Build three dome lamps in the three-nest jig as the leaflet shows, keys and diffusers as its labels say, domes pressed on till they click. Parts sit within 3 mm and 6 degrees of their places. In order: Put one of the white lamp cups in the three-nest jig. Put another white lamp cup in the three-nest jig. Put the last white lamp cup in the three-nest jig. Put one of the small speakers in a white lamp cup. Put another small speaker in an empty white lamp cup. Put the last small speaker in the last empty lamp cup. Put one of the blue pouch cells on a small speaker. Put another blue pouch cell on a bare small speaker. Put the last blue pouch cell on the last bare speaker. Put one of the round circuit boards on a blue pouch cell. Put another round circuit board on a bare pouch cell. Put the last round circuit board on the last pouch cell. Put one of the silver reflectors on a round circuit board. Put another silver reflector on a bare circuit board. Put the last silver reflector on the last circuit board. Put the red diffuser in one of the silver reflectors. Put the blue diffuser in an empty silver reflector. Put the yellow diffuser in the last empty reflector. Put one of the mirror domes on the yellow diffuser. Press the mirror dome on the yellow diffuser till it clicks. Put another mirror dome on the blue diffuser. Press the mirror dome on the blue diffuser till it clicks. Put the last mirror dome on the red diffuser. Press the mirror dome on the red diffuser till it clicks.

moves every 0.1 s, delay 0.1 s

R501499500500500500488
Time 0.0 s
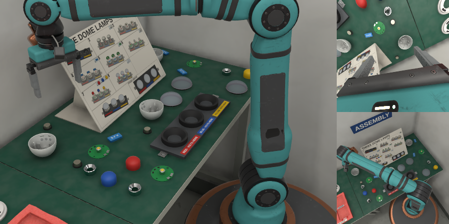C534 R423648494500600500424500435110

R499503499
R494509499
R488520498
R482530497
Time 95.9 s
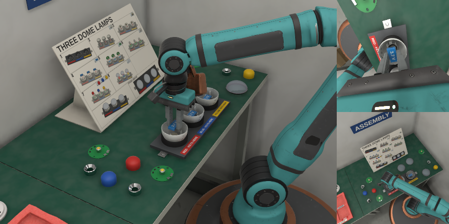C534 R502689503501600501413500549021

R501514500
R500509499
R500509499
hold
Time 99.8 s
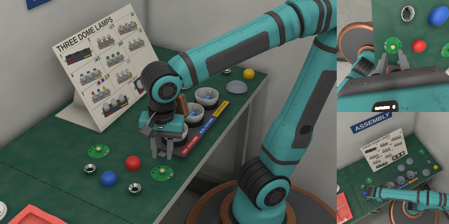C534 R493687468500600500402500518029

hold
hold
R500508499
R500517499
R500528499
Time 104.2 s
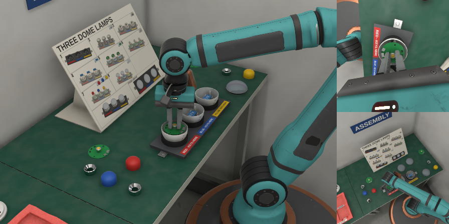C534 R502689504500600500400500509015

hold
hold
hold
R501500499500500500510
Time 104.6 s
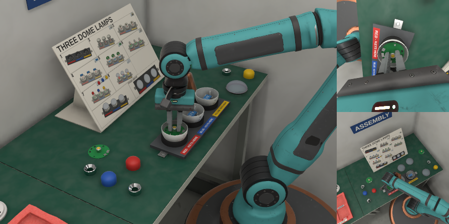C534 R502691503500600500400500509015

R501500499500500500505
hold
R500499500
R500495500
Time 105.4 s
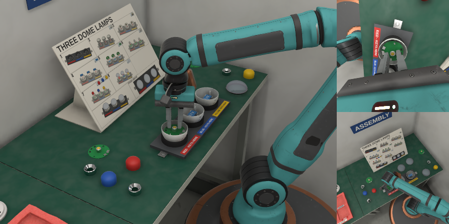C534 R500686503500600500400500508020

R462484492500491500500
R450489489500489500500
R443492487500488500500
R440495486500487500500
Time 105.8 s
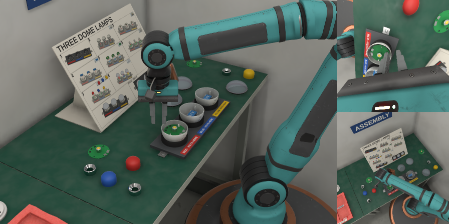C534 R485681500500600500400500495020

R439496486500487500500
R439499487500487500500
R440501487500487500500
R444504488500488501500
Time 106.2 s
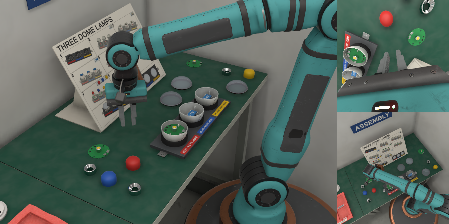C534 R462681496501600500402501479020

R450506488500489501500
R461507491500492501500
R473509494500494501500
R485510497
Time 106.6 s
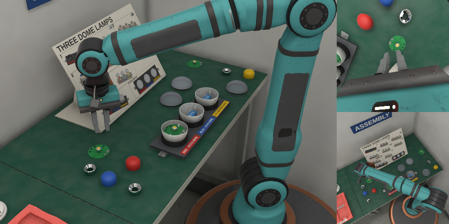C534 R447684493501600500405501468020

R494510499
R500508500
hold
hold
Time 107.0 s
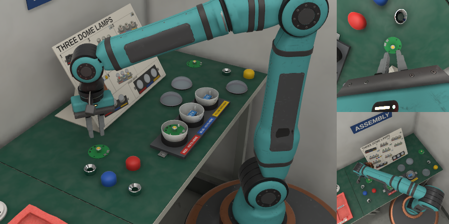C534 R445687492500600500406500467020

R501499500500499500500
hold
hold
hold
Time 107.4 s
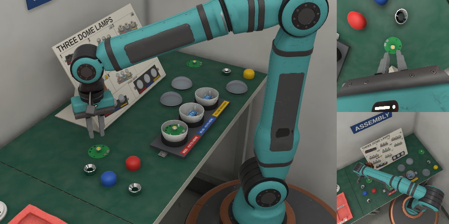C534 R445687492500600500406500466020

hold
hold
R502498500
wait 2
R502507500500501500510
R502517500
R502528499
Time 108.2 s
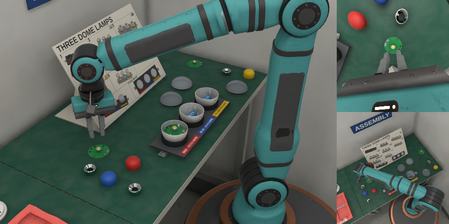C534 R445688492500600500406500467029

R501532499
R501528499
R501520500
R501510500
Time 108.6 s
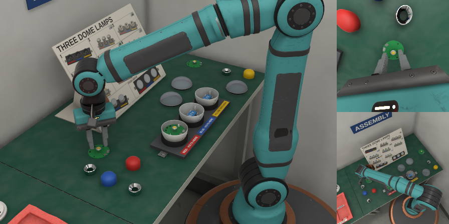C534 R445699492500600500406500467030

hold
hold
hold
R502498500499500500480
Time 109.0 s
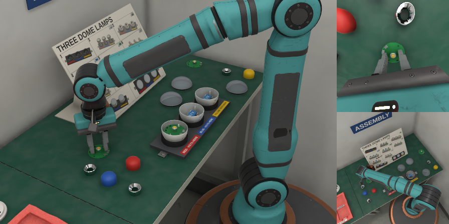C534 R445701492500600500406500467030

hold
hold
R501499500
R501498500
R501491500501500500494
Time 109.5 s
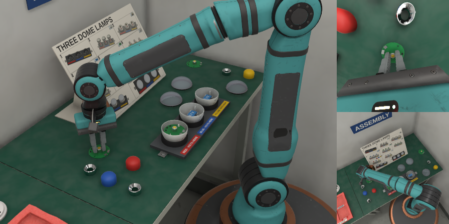C534 R445701492500600499406500467015

R502483501501500500504
R507470503
R514463506
R526458513500501501500
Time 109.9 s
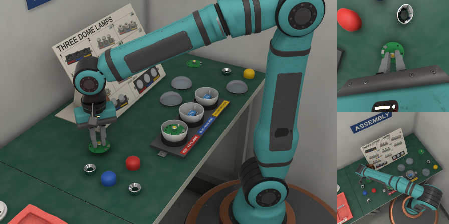C534 R447693493500600500406500467015

R538459519500502500500
R548466524500502500500
R553473526500502500500
R555481528500503500500
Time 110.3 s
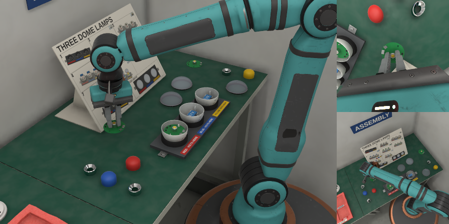C534 R462680501500600500405500469015

R557487529
R558492529500503499500
R558496529501503499500
R558499529501503500500
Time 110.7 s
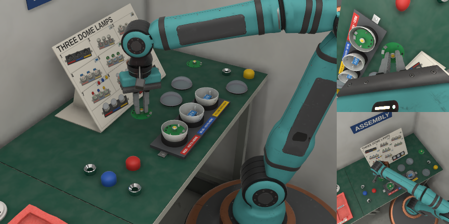C534 R482677511500600499404500473015

R558501529501503500500
R558502529
R557503528501502499500
R551505526501502499500
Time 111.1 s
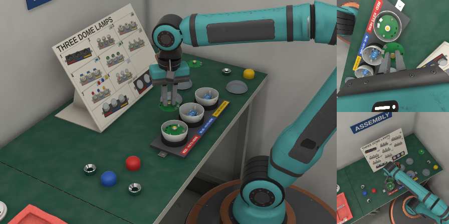C534 R500677520499600499403499475015

R543507522501502499500
R531509516
R519511510501501500500
R509511505
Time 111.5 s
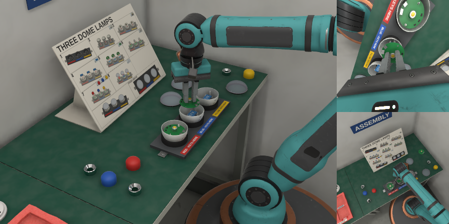C534 R515680527500600499403500477015

R503510502
hold
R500503500
hold
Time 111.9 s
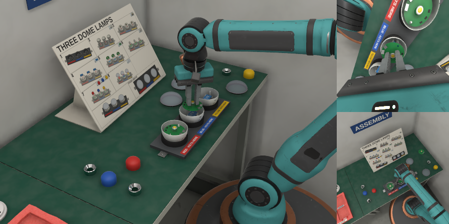C534 R516683528500600500403500478015

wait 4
R499500499
hold
hold
hold
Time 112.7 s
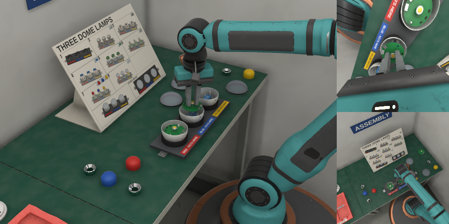C534 R516684528500600500403500478015

R499505500500500499500
R499511500
R499515499
R500514499
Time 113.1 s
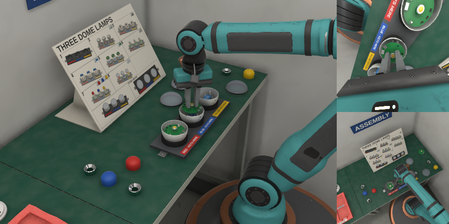C534 R516687528501600500403501478015

R500510499
R500508500
hold
R500502500
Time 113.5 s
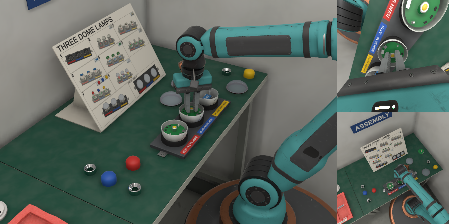C534 R516690528500600500403500478015

R500500500500501500500
hold
hold
R500500499500500500510
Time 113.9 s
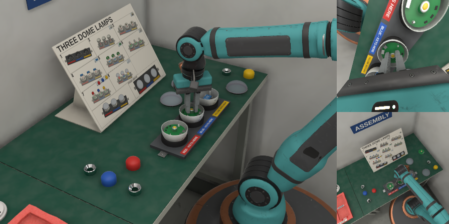C534 R516690528500600500402500479015

R500500499500500500505
hold
hold
R500498500
R500492500
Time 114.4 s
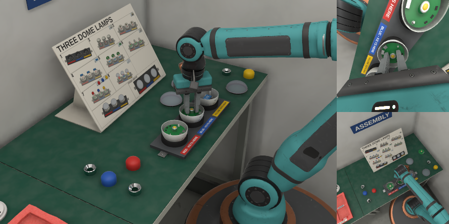C534 R516691527500600500402500479020

R500486502500499500500
R501482511500497501500
R502483522500493500500
R503485539500489500500
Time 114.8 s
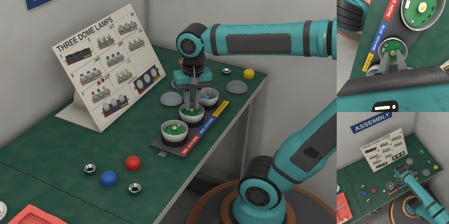C534 R516686530500600500403500476020

R503488551500486500500
R504491561500483500500
R505493566501482500500
R506495569501481499500
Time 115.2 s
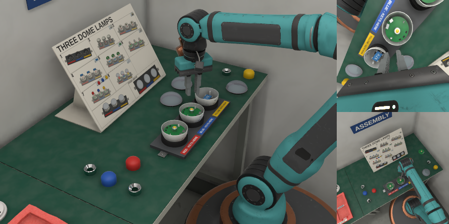C534 R517682547500600499409499460020

R506496569501481500500
R506497569501481500500
R506498569501481500500
R506499569501481499500
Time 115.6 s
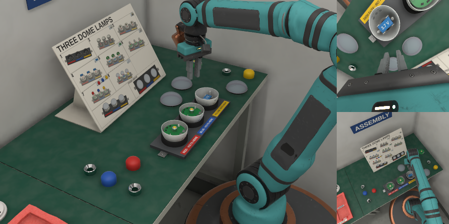C534 R519681569499600499419499442020

R506499569501481499500
R506500569501481500500
R506501569501481500500
R506502568501481500500
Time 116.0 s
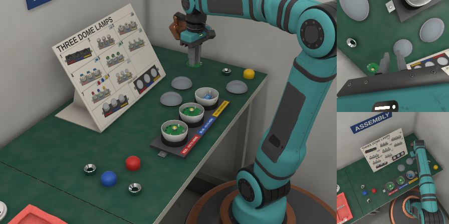C534 R522681596500600499436499423020

R505503568501481500500
R505505563501482500500
R505506556501484500500
R504508543501488500500
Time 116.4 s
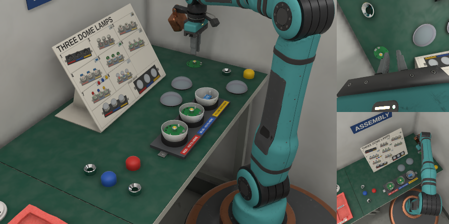C534 R524682620500600499456499410020

R503508530501492500500
R501510516501495500500
R501509506
R500507500
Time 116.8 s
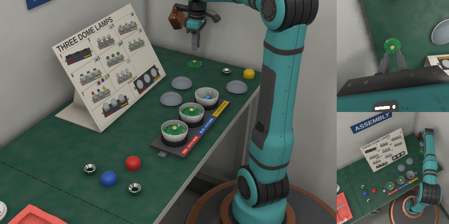C534 R525686631500600500465500406020

hold
hold
hold
hold
hold
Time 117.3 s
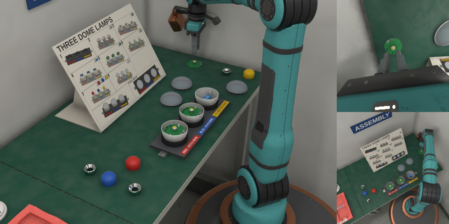C534 R525687631500600500465500406020

hold
R500498498
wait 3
R500507500500500500510
R500517500
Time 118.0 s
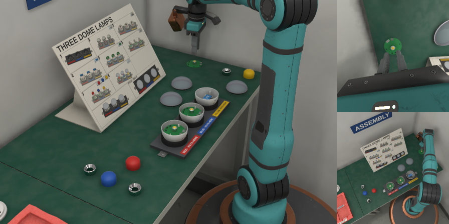C534 R525687630500600500465500406025

R499529499
R499533499
R499529499
R500520499
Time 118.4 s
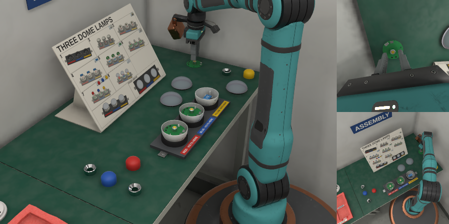C534 R525697630500600500465500406030

R500510499
hold
hold
hold
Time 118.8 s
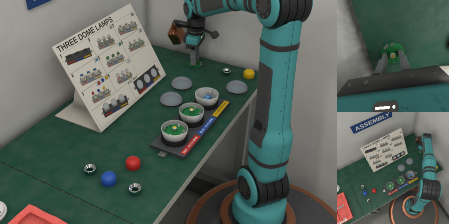C534 R524701631500600500465500406030

R501499499500500500480
hold
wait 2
R500497499
R500491499500500500494
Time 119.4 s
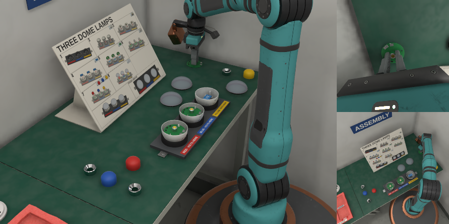C534 R525701631500600500465500406015

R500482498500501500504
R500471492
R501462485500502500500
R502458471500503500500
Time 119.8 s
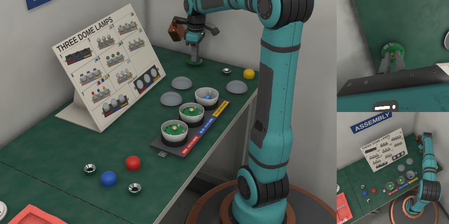C534 R525695629500600500464500407015

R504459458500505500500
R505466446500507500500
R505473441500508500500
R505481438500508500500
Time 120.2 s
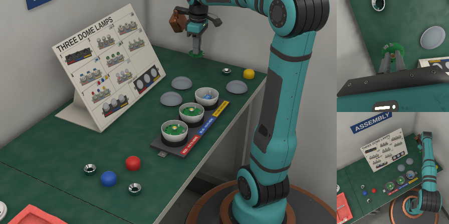C534 R526681615500600500458500409015

R505487437499508500500
R505492435500508500500
R506496435499508500500
R506499435500508500500
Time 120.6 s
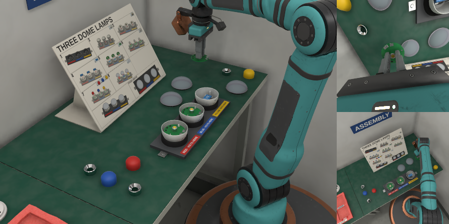C534 R527677592500600500450500414015

R506500435499509500500
R505502436500509500500
R506503437499508500500
R505505444500507501500
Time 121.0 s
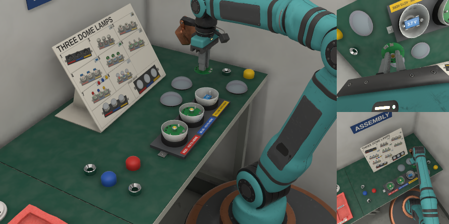C534 R529678569501600501441501420015

R505506452499506501500
R503509466
R502510478499503500500
R500510489
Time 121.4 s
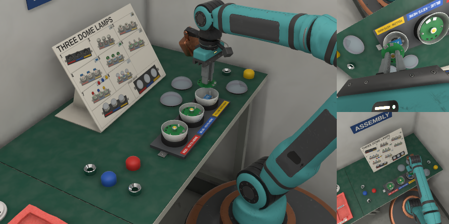C534 R530680553500600500436500424015

R500509495
R500506499
hold
hold
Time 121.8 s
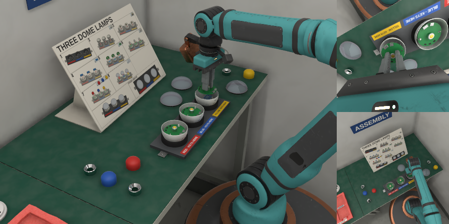C534 R530684551500600500435500424015

hold
hold
hold
R500500501
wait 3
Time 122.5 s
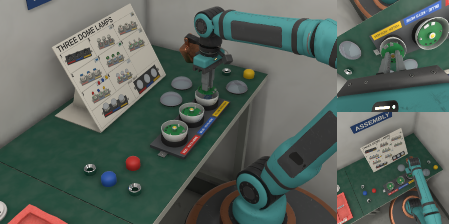C534 R530684552500600500435500424015

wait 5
R501505499
R500511499
R500515500
R500514500
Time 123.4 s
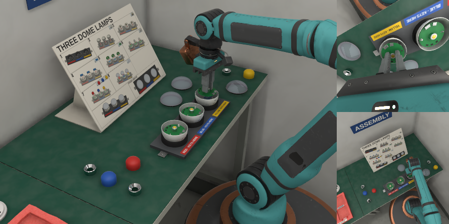C534 R530687552500600500435500424015

R500511500
R501508499
R500505500
hold
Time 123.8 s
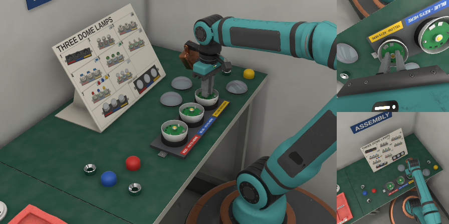C534 R530690552500600500435500424015

R500500500
hold
hold
R500500500500500500510
R500500500500500500505
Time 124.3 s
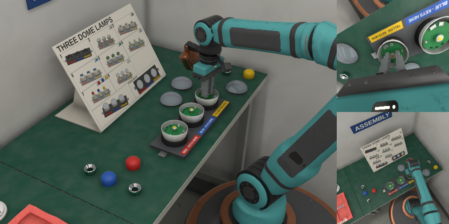C534 R530691552500600500435500424024

hold
hold
R501495499
R501488500
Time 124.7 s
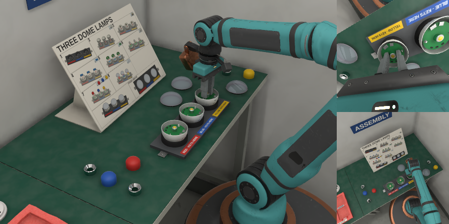C534 R530691552500600500435500424020

R503482505500499500500
R506480514500498500500
R511481527500495500500
R516485540500493500500
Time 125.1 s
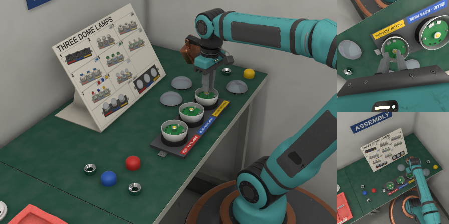C534 R531685554500600500436500423020

R521488551500491500500
R524492557500490499500
R526494560501489499500
R526497562501489499500
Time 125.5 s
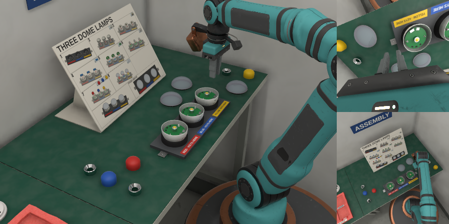C534 R540681575500600499446499416020

R526499562501489500500
R526501562500489500500
R525504558500490499500
R523506553501491499500
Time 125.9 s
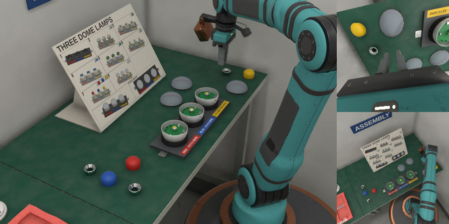C534 R549681596499600499457499410020

R519508543501492499500
R514510530501494500500
R508511518
R504511507
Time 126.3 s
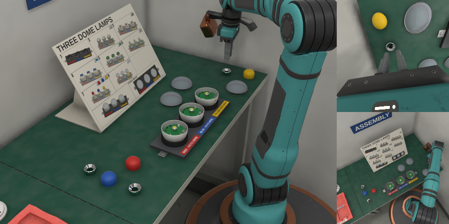C534 R555685609499600499465499406020

R501508502
hold
R500501499
hold
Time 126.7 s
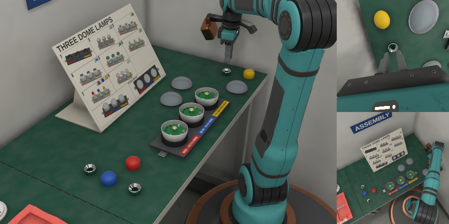C534 R555687610500600500465500406020

hold
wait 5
R500504499500499500532
R500511499
R499520499
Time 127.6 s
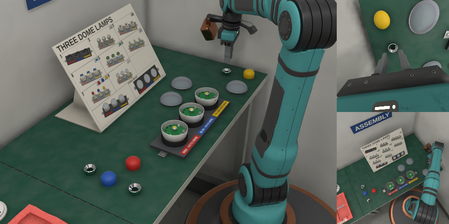C534 R555689610500600500465500406051

R499526500
R499527499
R500524500
R500517499
